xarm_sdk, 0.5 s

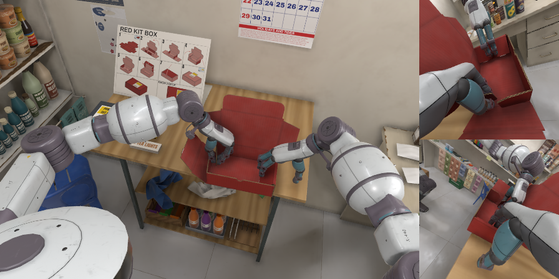R 775 -313 864, -1 5 -100, -3 100 5, 96, tips 21 0 153, 30 116 154, 6 116 155. L 799 -87 841, -9 5 -99, -35 93 8, 0, tips 21 -45 153, 30 -61 153, 6 -64 152. Base. Camera 75 -253 1720, 67 18 -72, 28 -96 2
right.set_servo_cartesian([774.7, -312.5, 863.5, 177.1, -0.2, -178.1])
right.set_gripper_position(684)
right.move_thumb(21.1, -0.1, 152.9)
right.move_index(29.9, 116.0, 154.2)
right.move_middle(6.3, 116.3, 154.6)
left.set_servo_cartesian([799.4, -86.7, 841.2, 175.2, -3.9, -159.2])
left.set_gripper_position(0)
left.move_thumb(21.0, -44.5, 153.0)
left.move_index(29.7, -61.5, 153.0)
left.move_middle(6.3, -64.1, 152.2)
base.move(0.0, 0.0, 0.0)

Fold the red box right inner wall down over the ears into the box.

right.set_servo_cartesian([778.0, -313.8, 857.8, 177.4, -0.5, -177.6])
right.set_gripper_position(676)
right.move_thumb(21.2, -0.1, 153.0)
right.move_index(29.9, 115.2, 155.2)
right.move_middle(6.1, 114.9, 155.2)
left.set_servo_cartesian([801.0, -84.4, 820.3, 174.1, -5.2, -159.0])
left.move_thumb(23.1, -59.9, 148.4)
left.move_index(28.9, -54.0, 149.9)
left.move_middle(6.4, -62.2, 151.6)
